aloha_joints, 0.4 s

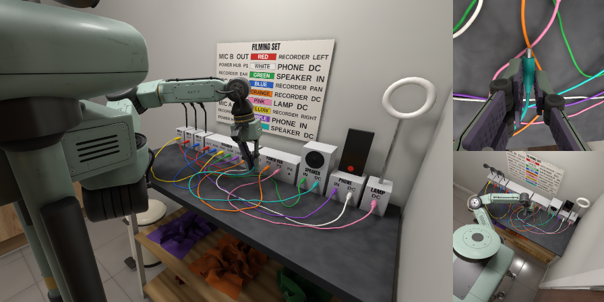R joints -62 109 71 121 -117 -81 -73, 628 -77 944, 11 -22 -97, 16 -96 24, 11. Torso joints 585. Base. Camera 59 -414 1252, 73 58 -37, 63 -78 3
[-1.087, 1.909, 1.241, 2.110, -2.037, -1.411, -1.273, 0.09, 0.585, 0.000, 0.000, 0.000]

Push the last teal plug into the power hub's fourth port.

[-0.857, 1.871, 1.376, 1.984, -1.931, -1.341, -1.221, 0.00, 0.583, 0.000, 0.000, 0.000]
